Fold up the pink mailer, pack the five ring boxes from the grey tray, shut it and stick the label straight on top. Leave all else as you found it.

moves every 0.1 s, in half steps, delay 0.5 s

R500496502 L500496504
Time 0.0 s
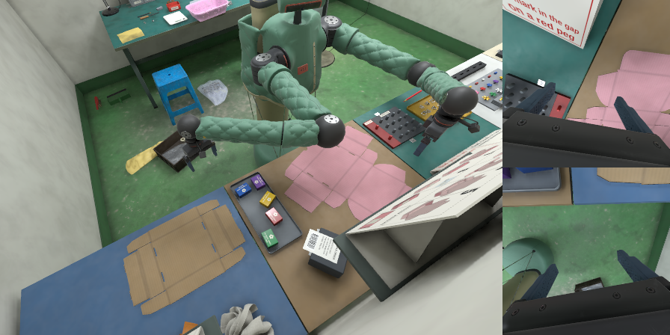C555 R430709409501600500425501434110e552660400 L651692401495600501422496437110e687688510

hold
R500494502 L500498502
R500492504 L500498502
R500488504e510500503 Le493498495
R500486502e508494503
R498484502e508494503 Le494494497
R498482504e508496503 Le494498497
R500478502e510494503 Le494496497
R500476502e510490503 Le494496497
R500474502e510486503 Le496492498
R500470504e510484503 Le496492498
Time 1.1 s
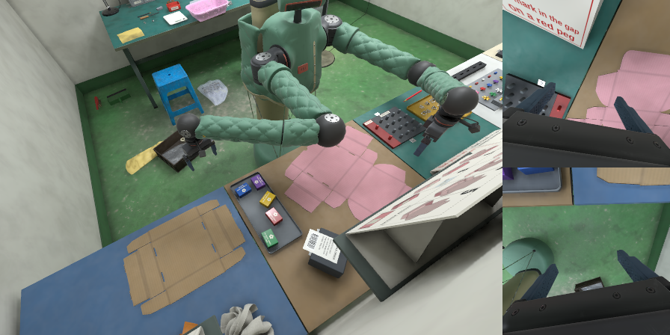C555 R430707409501600500425501434110e552657400 L651692400495600501422496437110e687687511

R500468504e510482503 L498498504e494490499
R500466504e510480503 Le494490499
R498466502e510478503 Le494488499
R500464502e510478503 Le494490499
R500460502e510472503 Le494486499
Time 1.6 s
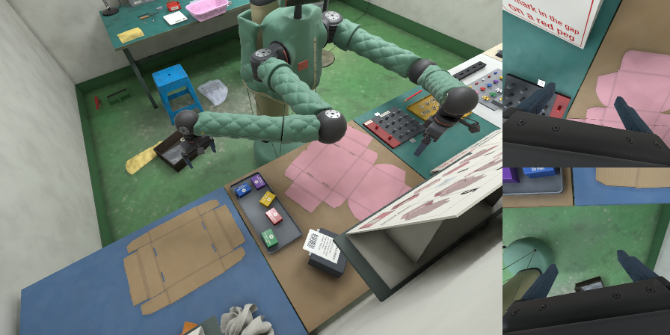C555 R430703409501600500425501434110e552653400 L651693400494600501422496437110e688686511

R500458504e510470503 Le494484499
R498458504e510472503 Le494484501
R500454502e510470503 Le494484501
R500456502e510470503 Le492486499
R500452502e510466503 Le492482499
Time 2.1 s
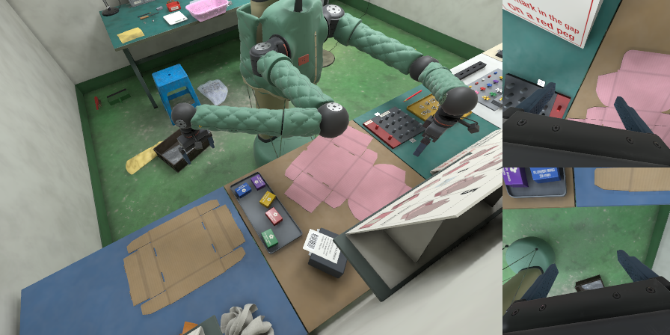C555 R430694409501600500425501434110e552643400 L651693400494600501422496437110e688682513

R500450504e510464503 Le492480501
R500450504e510464503 Le492480501
R500450504e510464503 Le492480501
R498450502e510464503 Le492478499
R498450502e510464503 Le490480499
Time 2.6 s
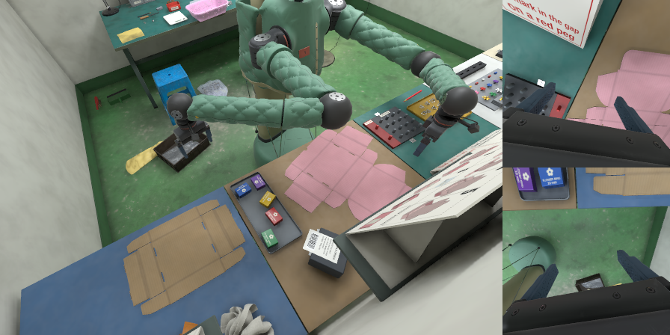C555 R430684409501600500425501434110e552635400 L651693401494600501422496437110e688678514

R500448502e510462503 Le490480499
R500446504e512462505 L500496502e490478499
R500448504e512464505 Le490480499
R500452504e510466503 Le490480497
R500456502e510470503 Le490480497
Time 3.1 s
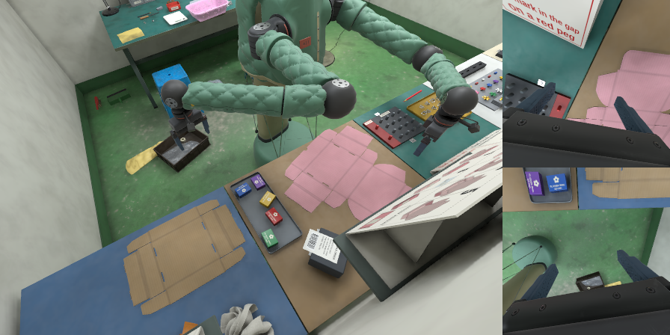C555 R430671409501600500425501434110e551621400 L651693401495600501422496437110e688671517

R500458502e510472503 Le490480497
R498456504e512472503 Le488482497
R500456504e512470503 Le488480497
R500456504e512468503 Le488478497
R500452504e512466503 Le488476497
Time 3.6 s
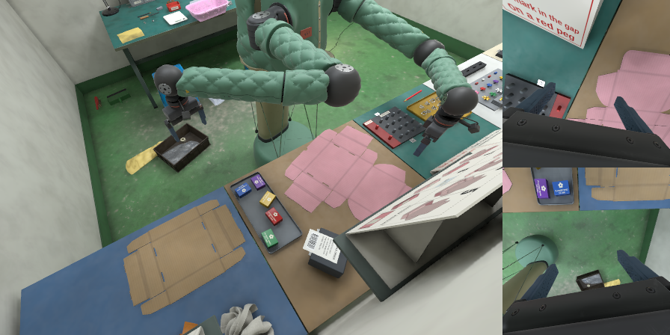C555 R430660409501600500425501434110e551611400 L651693400494600501422496437110e687667518

R498452504e510466503 Le488478497
R498456504e512470503 Le488480495
R500458502e512472503 Le486480495
R500456502e512470503 Le486476495
R500454502e512466503 Le486474495
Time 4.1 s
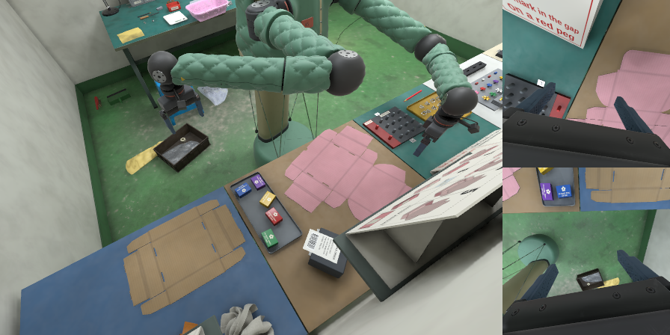C555 R430649409501600500425501434110e551600400 L651693400494600501422496438110e687661520

R500456504e512466505 Le486476495
R500456504e512470505 L500496504e486478495
R500456504e512472503 Le485476493
R500460504e512472503 Le483476493
R498462504e512470503 Le483474493
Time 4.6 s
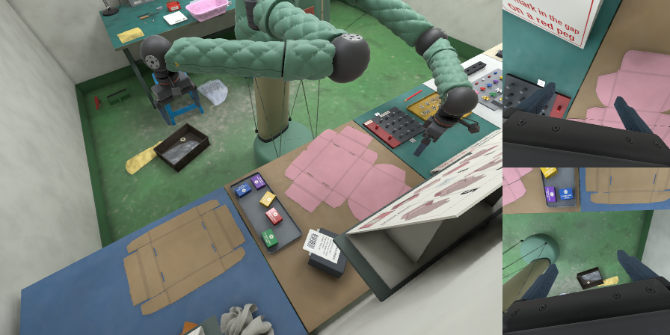C555 R430637409501600500425501434110e551587400 L651693400494600501422496437110e685654522

R498464504e512474503 Le483476493
R500464504e512478505 Le485480491
R500466504e514480505 Le485482491
R500468504e512482505 Le485484491
R500470504e512484505 L500494502e485484489
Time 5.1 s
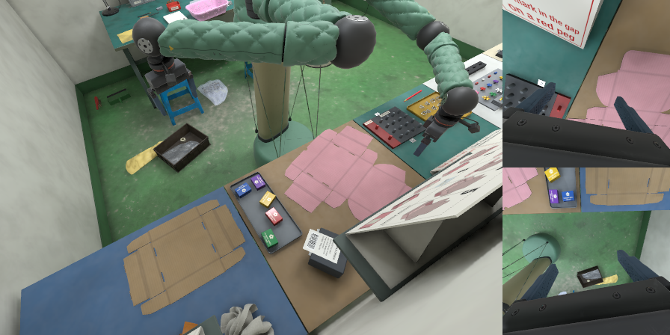C555 R430628409501600500425501434110e551579400 L651693400495600501422496437110e684649523

R500474504e512488505 Le485488489
R500476502e512492505 Le485488489
R498478502e512494503 Le485490489
R498482504e512494503 Le485490489
R500484504
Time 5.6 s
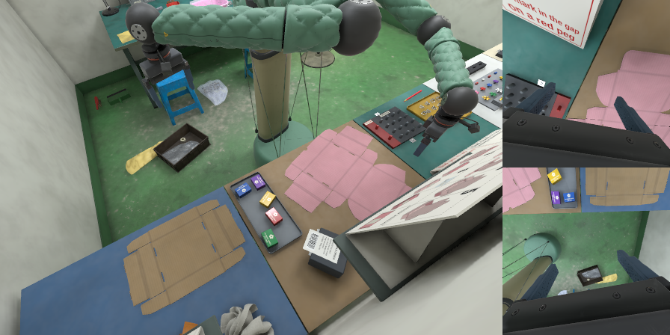C555 R430620409501600500425501434110e551571400 L651693400495600501422496437110e683643523

R500486504
R500490504e512504505 L500494504e489496489
R500492504 Le489494489
hold
hold
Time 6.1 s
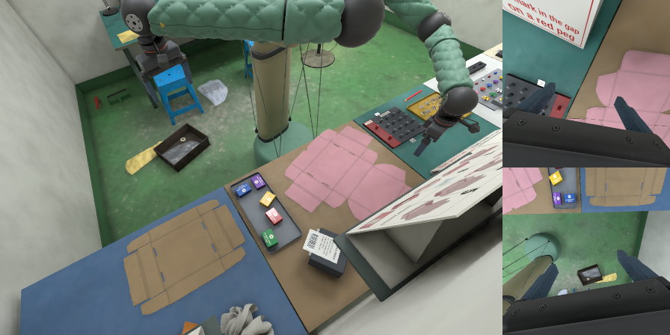C555 R430615409501600500425501434110e551565400 L651693400494600501422496437110e682640524

hold
L500496502
hold
B500499500
B498496501
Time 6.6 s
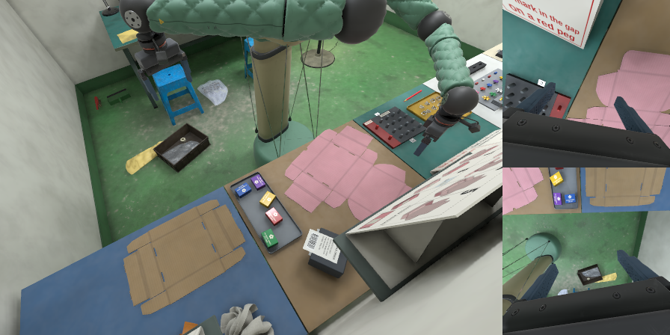C555 R430614409501600500425501434110e551564400 L651692401495600501422496437110e682640524

B495491502
B493484503
L494494503 B491478503
B488473504
B485469505
B483463506
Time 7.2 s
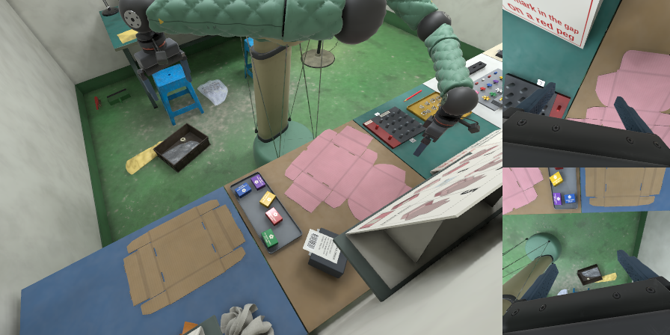C555 R430614408500600500425500434110e551564400 L651693400494600501422496437110e681640524

B481459507
B480455508
B478452508
B477450508
B476448508
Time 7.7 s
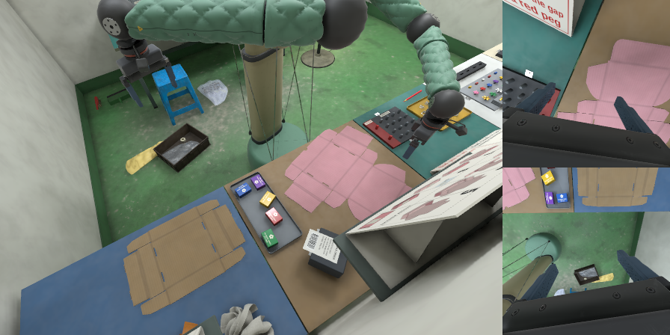C555 R416614402501600500426501433110e537564395 L637692397495600501423496436110e665640521

B476446508
B476447509
B476446509
B476447509
B477449508
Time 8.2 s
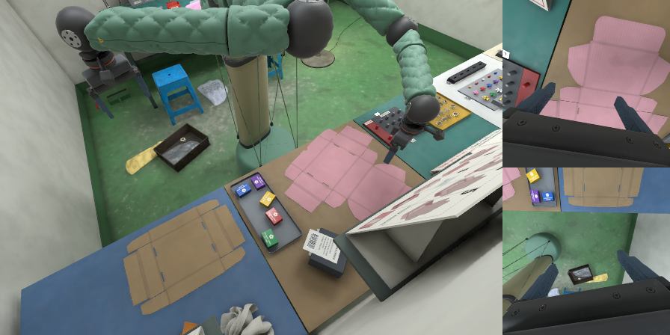C555 R397614392501600500428501431110e521564389 L619692393494600500425496434110e646640518

B478453508
B480456507
B481458507
B483462506
B486469505
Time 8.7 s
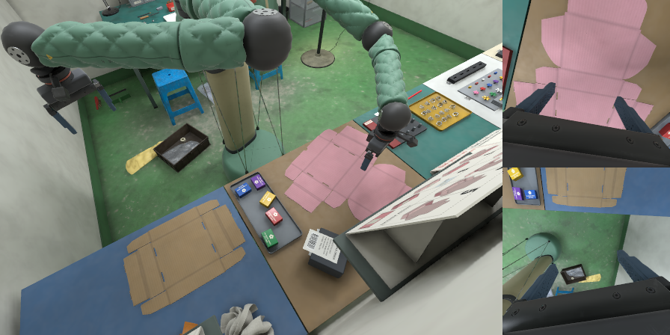C555 R372614377501600500430501429110e494564379 L594692387494600500427496431110e614640512

B488473504
B490478504
B493484503
B496491501
hold
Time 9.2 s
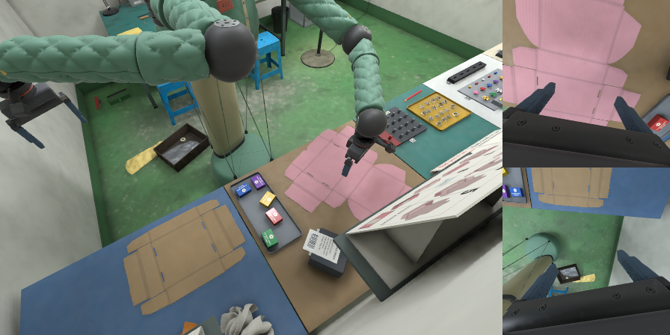C555 R357614368501600500432501427110e480564372 L578692382495600500429496430110e597640508

hold
hold
hold
hold
R494498503
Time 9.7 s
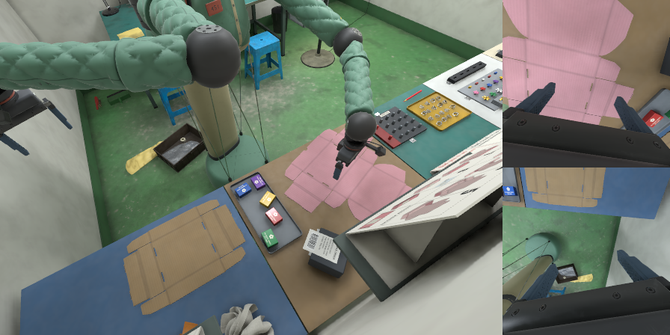C555 R350614363501600500432501426110e472564369 L571692379495600500429496429110e587640506

R494496505500500502500
R497494506
R497492506500498504500
R495492507502498504500e510526503
R491494509502500504500e508530501
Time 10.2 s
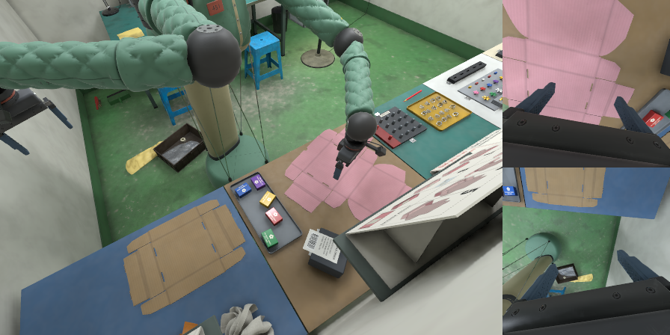C555 R350614363501600500432501427110e471564368 L571692379494600500429496429110e587640505

R489494509502500504500e508530501
R487492507503498506500e512532503
R487490507503498508500e514532505
R487488509503498508500e508532503
R487488511503498508500e510536503 L500496504
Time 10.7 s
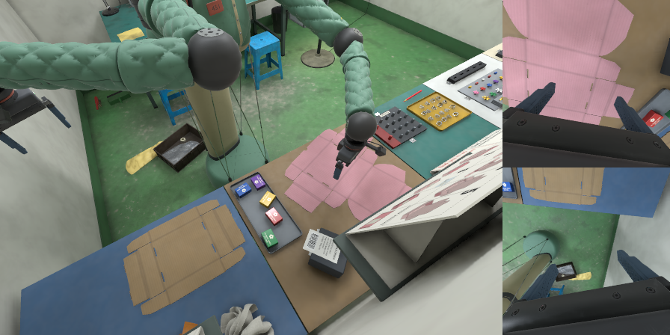C555 R348613364498600502433500426110e471567368 L571692380494600500429496429110e587640506

R487488511505498508500e510536503
R485488511505498508500e506540501
R483486512505498510500e506540499
R481486512505498510500e504544502
R483484512505498512500e504550504
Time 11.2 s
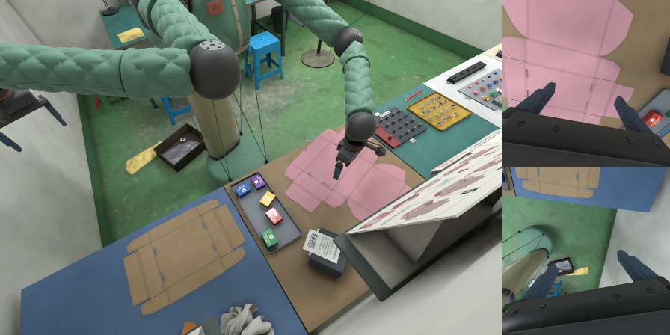C555 R345611365492600504434498425110e471571367 L571692379494600500429496429110e587640506

R483482512505498512500e504548504
R483480512505496512500e509544505
R481480514507496513500e507552505
R481478514507496513500e500556504
R483478512507498513500e503560506
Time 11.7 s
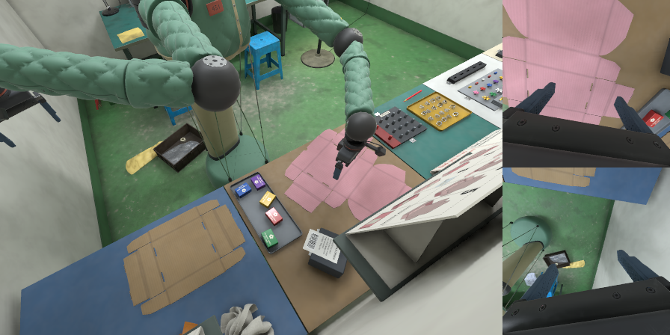C555 R340609368483598509436496424110e469581366 L571693380494600500429496429110e587640506

R483476512507496513500e501558506
R483472512507496515500e503558508
R483472514509496515500e501562508
R485470511509496515500e497562508
R485470511510496517500e497566510
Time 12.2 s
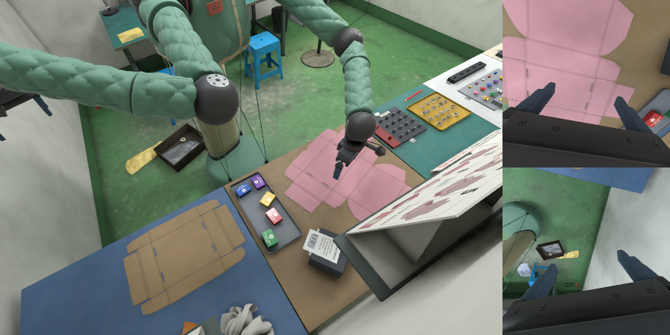C555 R336604370472595514439493421110e467592365 L571692380494600500429496429110e587640506

R487470511510496517500e493568511
R489466511512496517500e491568511
R491466511512496517500e491568513
R493464509512494519500e489568515
R495462509512494519500e485570515
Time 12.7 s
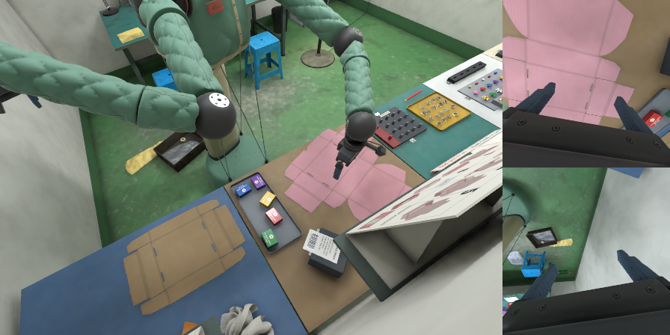C555 R332597372459589519443491419110e464601365 L571692380494600500429496429110e587639506

R497462508514496519500e481570516
R499462508514496519500e482570518
R501462506514494521500e480570520
R504460504516494521500e478574522
R508460501516496521500e474572522
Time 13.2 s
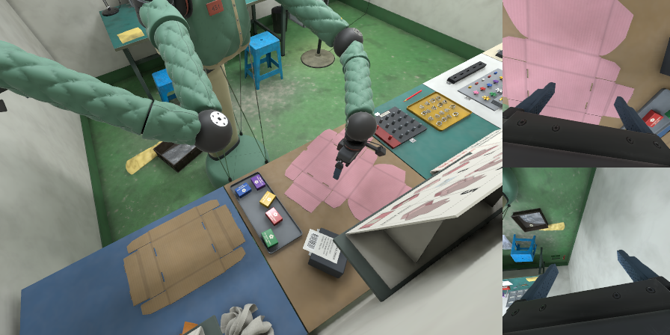C555 R329589374445579526448491415110e459616366 L571692380494600500429496429110e587640506

R510460501516496521500e472570523
R514460501516496523500e470572525
R518460500518494522500e468570527
R522460498518494522500e465568529
R524462496518496522500e461568530
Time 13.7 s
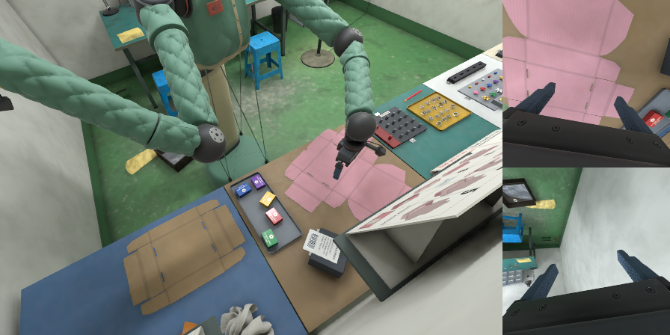C555 R329578374431564532453493412110e452632369 L571692380494600500429496429110e587640506

R526466496518496522500e459566530
R532466493520496522500e457566532
R535466491520496524500e455564534
R539470490520496524500e453560536
R543476490520496524500e449562539
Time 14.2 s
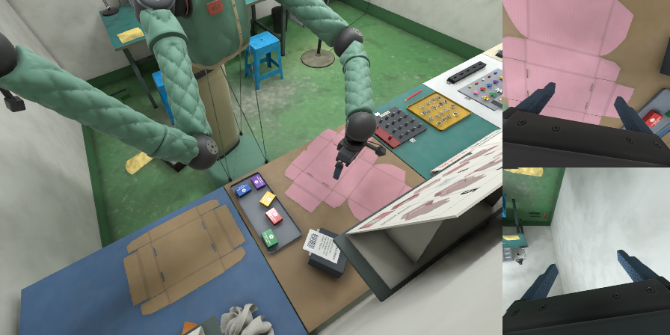C555 R334568373418544537458498409110e442647374 L571692380494600500429496429110e587640506

R545478490520496524500e449558537
R547480488522496524500e447554537
R551484487522498524500e443550539
R555488485520498526500e442548541
R559494485522498526500e440548542
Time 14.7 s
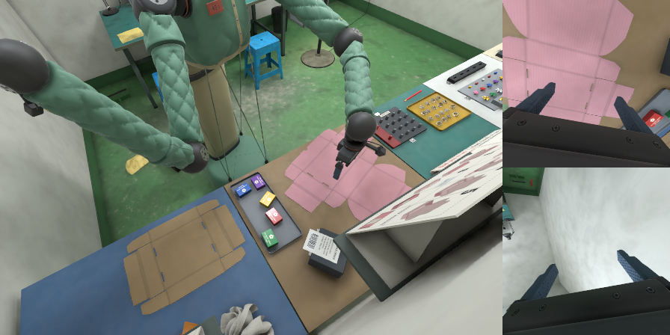C555 R344559369409516539461507408110e427665383 L571692380494600500429496429110e587640506

R559498487522498526500e440542542
R561502486522498526500e438538542
R565508486522498526500e436536544
R567516488522498526500e434534544
R567520488522498526500e434530544
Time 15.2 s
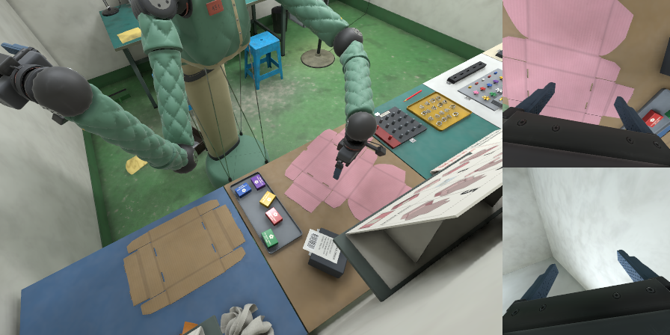C555 R357555364408490537461515409110e415676391 L571692380494600500429496429110e587640506

R569526488523500528500e432526544
R569532490523500528500e432522544
R568538492523500528500e432520544
R568544496523500528500e432516544
R568548500521498530500e432512544
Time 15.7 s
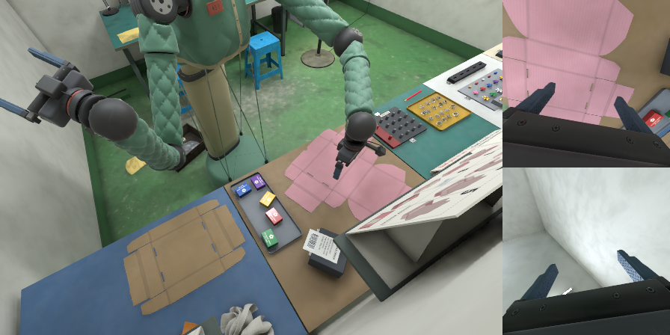C555 R375557359413462531459524412110e398686402 L571692380494600500429496429110e587640506

R571550504517496533500e430508545
R571550510513492535500e430502543
R574548517508488539500
R585546524502480546500
R605542533495468555500e420480525
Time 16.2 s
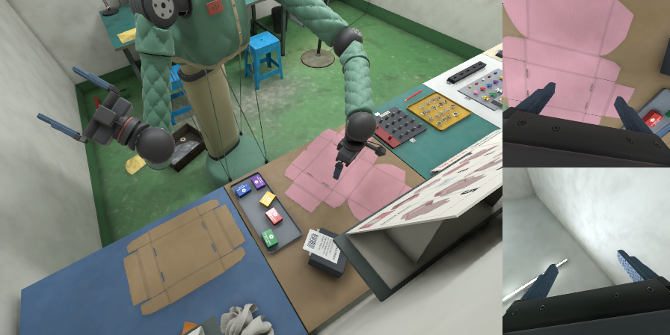C555 R394567355426436520452531418110e379692414 L571692380494600500429496429110e587640505

R636536542490452567500e416464506
R654528542489444573500e420448481
R654526538490444571500e430436456
R644526533492450567500e442430441
R631530528496456563500e454428434
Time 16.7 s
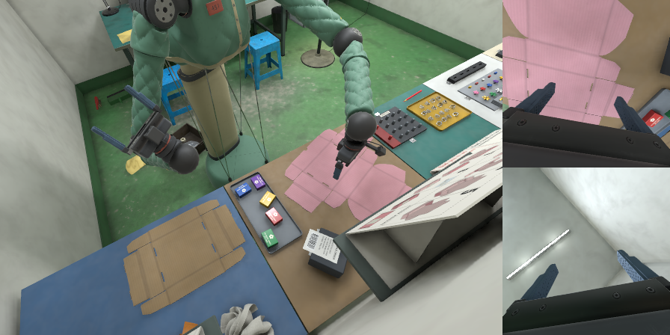C555 R419582359457410505455517412110e354692428 L571692380494600500429496429110e587640505

R619536527497462560500e462424433
R611546528497464558500e466420433
R601556529499468558500e470418432
R591566528501472558500e472418434
R579576527501474558500e474418440
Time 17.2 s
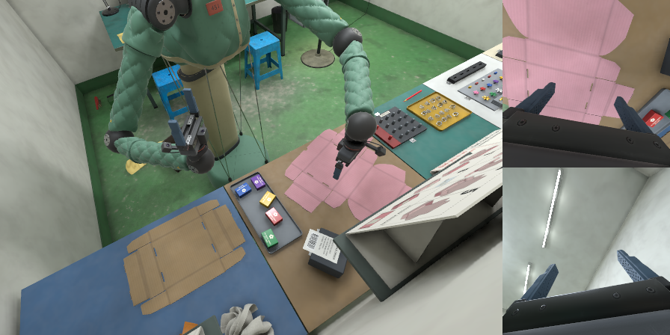C555 R453592369508400504493496400110e339680423 L571692380494600500429496429110e587640505

R567586526503476558500e479414442
R556596523503478560500e481412444
R546604520505482560500e485414447
R536612517508484562500e489412449
R527628512514486567500e493412450
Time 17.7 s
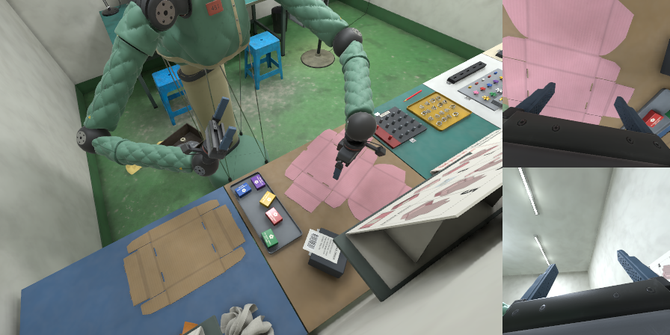C555 R481611377557419513526502403110e327657406 L571692380494600500429496429110e587640505

R524640500525492572500e502422452
R529638489539500571500e514448459
R537612485545508558500e527486469
R545576488544512542500e534516479
R550556493543512534500e541530482
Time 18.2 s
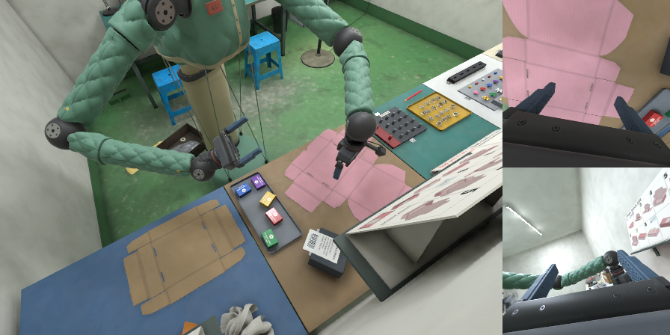C555 R491637381585452520535523409110e322638396 L571692380494600500429496429110e587640505

R554546499545512528500e547536482
R555538505542512524500
R557536509542512522500
R557532513542512522500
R556532519540512522500
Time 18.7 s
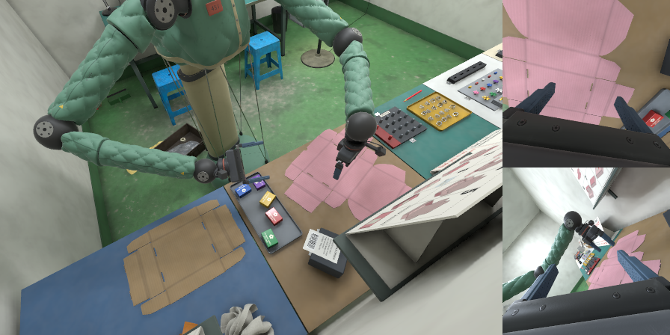C555 R502667377600497508508569428110e326631388 L571692380494600500429496429110e587640505

R552530523538510521500
R553530527538510521500e564520472
R551526530536508523500e563510468
R549524532534508523500e566510470
R545524536534508523500e566510472
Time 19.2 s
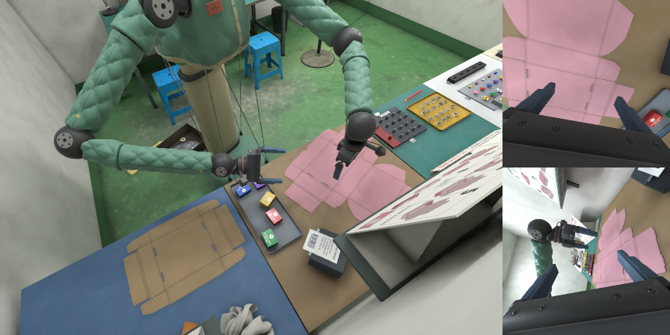C555 R516676377599514500488589457110e336638385 L571692380494600500429496429110e587640505

R542522538532510523500e566508472
R540518539530508523500e566504472
R538516541528508524500e568502472
R536514541526508524500e568500474
R532514543524508524500e568500476
